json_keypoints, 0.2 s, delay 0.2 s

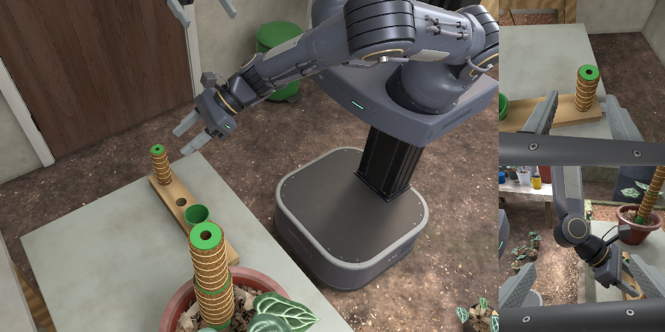R 439 -186 349, 2 92 -38, 98 5 17, 110. L 596 -67 155, 80 -18 -57, -22 -98 0, 55. Camera 845 557 814, -37 -54 -75, -82 57 0
{"right": {"points": [436.3, -297.0, 395.1, 374.5, -189.2, 338.6, 502.6, -182.9, 360.1]}, "left": {"points": [499.6, -44.9, 223.7, 587.5, -103.3, 155.4, 603.9, -29.9, 155.1]}}

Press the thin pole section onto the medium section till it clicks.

{"right": {"points": [436.3, -297.0, 395.2, 374.5, -189.3, 338.6, 502.6, -182.9, 360.3]}, "left": {"points": [507.7, -56.8, 211.2, 595.4, -116.2, 143.5, 612.5, -43.0, 143.1]}}
